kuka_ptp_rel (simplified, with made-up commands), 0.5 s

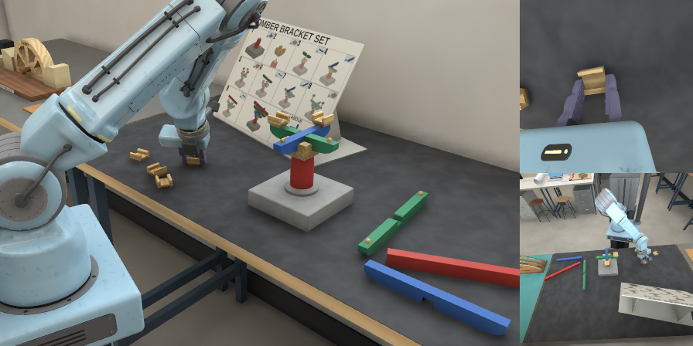R joints 9 51 55 127 84 -36 86, 452 269 838, 27 30 -91, 75 -66 0, 31. Torso joints 491. Base. Camera 14 -752 1352, 45 77 -45, 86 -50 0

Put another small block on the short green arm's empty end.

PTP_REL {A1 0.04, A2 -0.77, A3 0.08, A4 0.04, A5 0.95, A6 0.48, A7 -0.79}
GRIP(24.6)
